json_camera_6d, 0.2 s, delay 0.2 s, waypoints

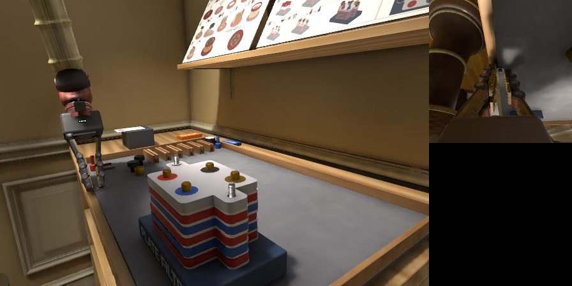R -294 93 636, 31 92 -22, 85 -16 51, 14. Camera 252, -4 -97 -23
{"arm": {"position": [-0.294, 0.093, 0.636], "rotation": [-0.435, 0.347, 0.831, 0.846, -0.159, 0.509], "gripper": 0.014}}

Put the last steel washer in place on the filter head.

{"arm": {"position": [-0.294, 0.080, 0.633], "rotation": [-0.438, 0.342, 0.831, 0.846, -0.154, 0.510], "gripper": 0.012}}
